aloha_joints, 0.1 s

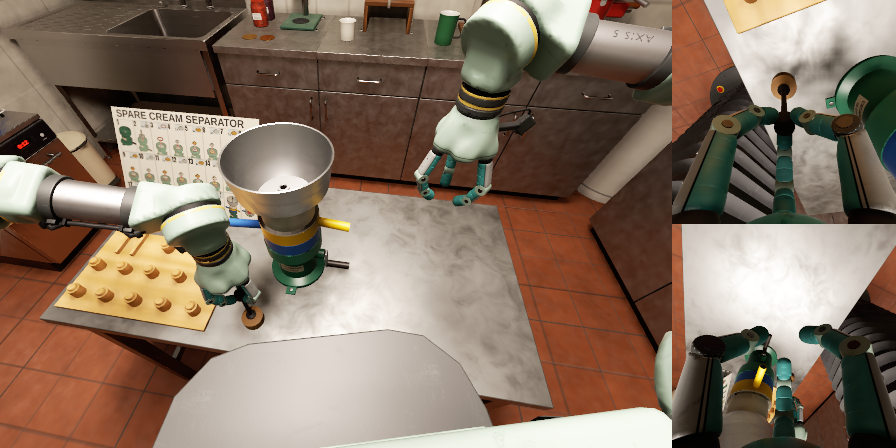R joints 108 49 -94 113 -114 115 50, 441 -235 1070, 0 -1 -100, -91 40 0, 38, tips 0 -27 146, 23 13 146, -23 13 146. L joints 94 38 -112 129 -125 87 65, 370 156 893, 0 0 -100, 100 -3 0, 15, tips 0 16 145, 13 -8 146, -14 -7 145. Torso joints 381. Base. Head -6 50. Camera 103 -8 1411, 64 -7 -77, -10 -99 0
[1.646, 0.670, -1.954, 2.256, -2.189, 1.514, 1.130, 0.11, 0.000, 0.016, 0.145, 0.013, -0.008, 0.146, -0.014, -0.007, 0.145, 1.880, 0.849, -1.645, 1.979, -1.992, 2.010, 0.879, 0.27, 0.000, -0.027, 0.146, 0.023, 0.013, 0.146, -0.023, 0.013, 0.146, 0.381, 0.000, 0.000, 0.000, -0.103, 0.874]

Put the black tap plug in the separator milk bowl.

[1.709, 0.678, -1.929, 2.275, -2.122, 1.540, 1.111, 0.00, 0.000, -0.003, 0.135, -0.011, 0.006, 0.129, 0.010, 0.006, 0.129, 1.881, 0.849, -1.645, 1.980, -1.992, 2.011, 0.878, 0.27, 0.000, -0.027, 0.146, 0.023, 0.013, 0.146, -0.023, 0.014, 0.146, 0.381, 0.000, 0.000, 0.000, -0.103, 0.874]
